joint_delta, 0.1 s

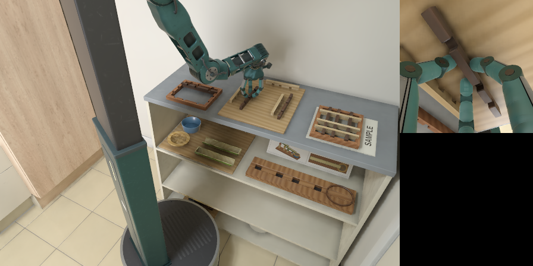R joints -1 21 74 34 -73 120, 537 66 31, 0 0 -100, -54 -84 0, 25, tips 0 -23 153, 12 7 154, -21 12 153. Torso joints 845. Base. Camera -279 -787 756, 40 65 -64, 84 -54 -2

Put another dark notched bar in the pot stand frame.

R500500500500500500485t500499500i493496497m501499499 B500500500
